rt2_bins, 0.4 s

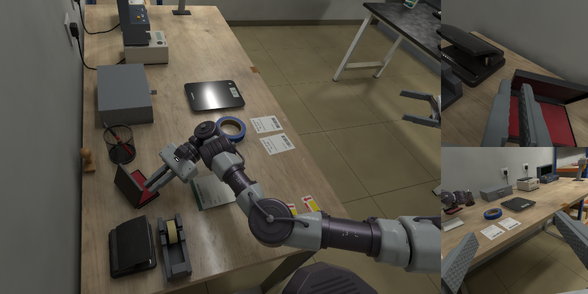R 483 -68 215, 58 81 -10, 82 -57 10, 104. L 435 767 64, -42 85 -31, 90 44 0, 12. Camera 48 768 701, 59 -29 -76, -29 -95 13

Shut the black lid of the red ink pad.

0 128 128 128 128 128 128 0 134 142 152 78 105 119 226
